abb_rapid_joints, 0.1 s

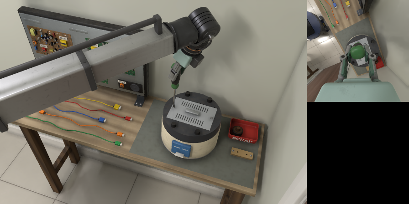R joints 42 95 199 199 19 -101 -110, 711 -504 316, 13 31 -94, 94 -34 1, 32. Torso joints 707. Base. Camera -15 -709 986, 63 25 -73, 37 -93 0
MoveAbsJ [42.3,94.9,199.0,199.0,18.6,-101.2,-109.8], vmax, fine, tool0;
g_MoveTo 32.3;
Set_torso [706.9];
Set_base [0.0,0.0,0.0];

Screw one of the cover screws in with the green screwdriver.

MoveAbsJ [42.3,95.0,173.7,173.7,18.6,-89.2,-74.8], vmax, fine, tool0;
g_MoveTo 0.0;
Set_base [-0.2,-0.1,0.0];
